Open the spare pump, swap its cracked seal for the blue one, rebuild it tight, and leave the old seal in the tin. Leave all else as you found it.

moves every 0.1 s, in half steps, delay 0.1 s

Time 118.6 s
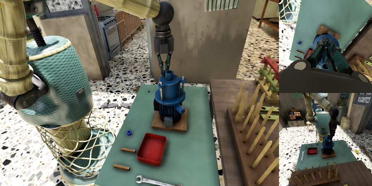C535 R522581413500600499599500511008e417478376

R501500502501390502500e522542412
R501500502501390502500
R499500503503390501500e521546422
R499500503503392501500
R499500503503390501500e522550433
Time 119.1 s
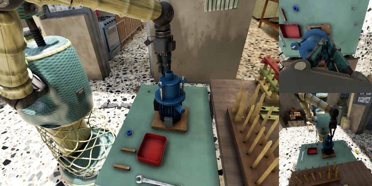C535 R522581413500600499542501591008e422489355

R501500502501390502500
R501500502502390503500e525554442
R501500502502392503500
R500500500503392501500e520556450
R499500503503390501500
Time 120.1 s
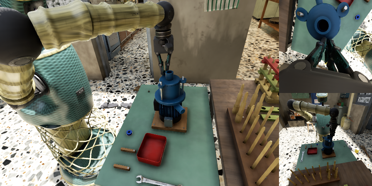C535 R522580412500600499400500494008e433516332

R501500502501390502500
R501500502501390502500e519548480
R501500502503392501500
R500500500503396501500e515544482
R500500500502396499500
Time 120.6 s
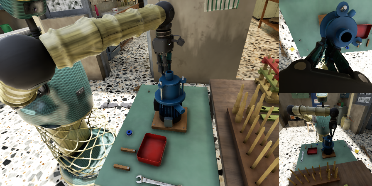C535 R522580412500600500453500412008e437527327

R499502503500396500500e515538489
R499500503500396500500
R501500502501398502500e515536494
R500500500501426502500
R500502500500468500500
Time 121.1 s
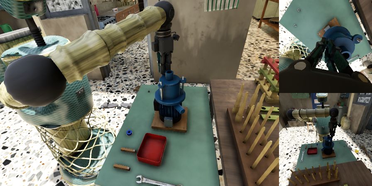C535 R522580412500600500539500408008e441536325

hold
hold
R501474502
R497448504500504500500e497478511
R487442514500516500500e493470513
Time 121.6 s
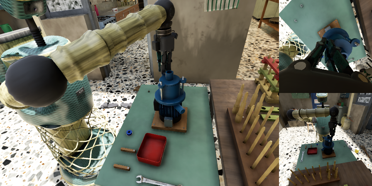C535 R522575413500600500541500409008e440534326

R474456528500534500500e492466514
R458474544498556501500e486456517
R444490559498574501500e483452519
R438500565500582500500e481448520
R438504562500586500500e480446522
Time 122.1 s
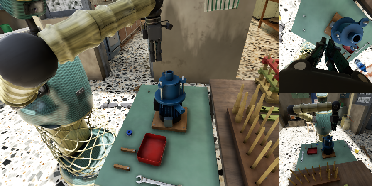C535 R510569425500600499487499401008e436522331

R440510561500590500500e481446527
R447522557500590500500e482450529
R452534550500594500500e481450531
R461548540500596500500e483454530
R467564532502600499500e485458531
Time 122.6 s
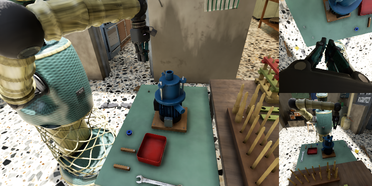C535 R496577439500600499416499446008e431508339

R477578524502602499500e489462534
R482592517500604500500e495466540
R490602510500602500500e502472545
R496612505500604500500e508476551
R498616501500604500500e513480559
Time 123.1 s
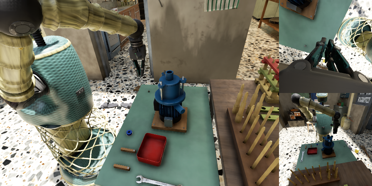C535 R492603444499600500408499539008e431499351

R499616498499602498500e517480571
R497616499499602498500e523482581
R500612500499596498500e527488586
R500600500499566498500e530504570
R499582498499534498500
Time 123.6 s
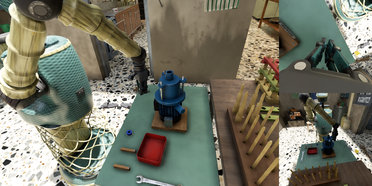C535 R492634443499600500469500595008e438497372

R499558498500514500500
R500538500
R500520500
R500508500
hold
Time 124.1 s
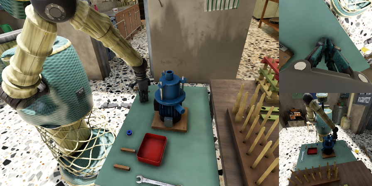C535 R492643443500600500475500597008e442500376

hold
R500500500
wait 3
R500500500500500500514
hold
hold
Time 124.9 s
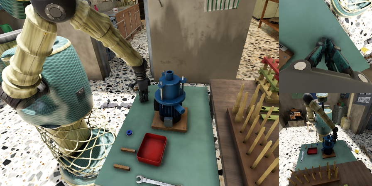C535 R492643443499600500475500597021e442499376

hold
hold
hold
R501476502
R501448502
R500414500e457464472
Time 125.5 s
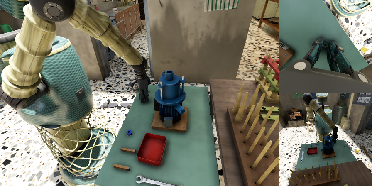C535 R492638443500600500475500597022e439497375

R498390501e447460463
R500378500500500500500e443458463
R501374502e443460468
R501374502e445464471
R502372499e446468473
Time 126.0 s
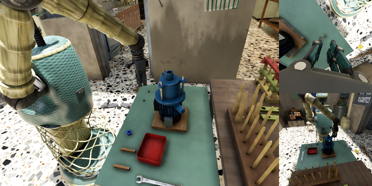C535 R492606443500600500475500597022e424486366

R507378492e451474475
R515380482500500500506e456480474
R528390464e465488469
R540404445500500500512e477500467
R556432425e493512463
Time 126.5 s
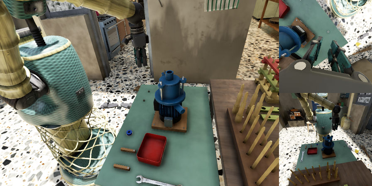C535 R498575436501600500475500597035e413481358

R569456411499500503507e506522462
R574480403e515528462
R575496401500500500507e521532463
R574500399e522532465
R571504405e523534471
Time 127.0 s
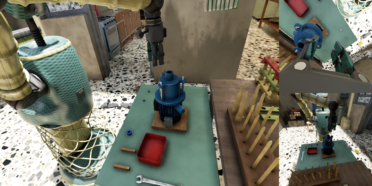C535 R517568410499600501475499597049e417489347

R554512429e521528479
R537522452497500499500e517522486
R518538474e515516489
R507550492499500498503e512514493
R500548500e510512494
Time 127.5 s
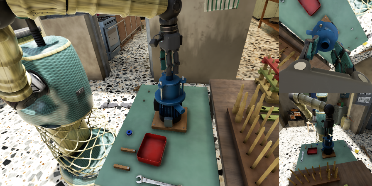C535 R525576398500600500475500597051e421495343

R500536500e508510498
R498520501e504506500
R498510501500500500460e503502501
R500502500500500500460e502500499
R500500500500500500460
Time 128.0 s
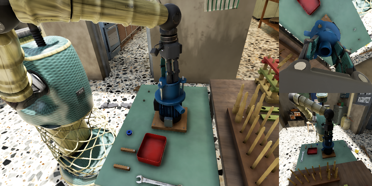C535 R525582398500600500475500597034e422496343

R500500500500500500466
hold
hold
R500474500
R501446502
R499420503e484480509
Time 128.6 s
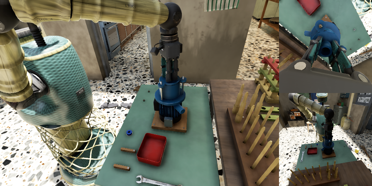C535 R526578398499600500475500597031e421495344

R499404503e483480510
R500402500e484480512
R499408503
R498420513
R495434528
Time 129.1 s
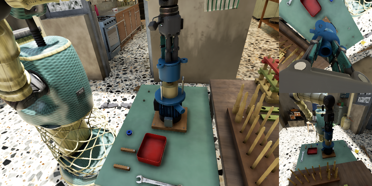C535 R525555399500600500475500597031e417490347

R491458558
R482480586e507484542
R477492611e512484550
R476496621e514480561
R476512621e516484562
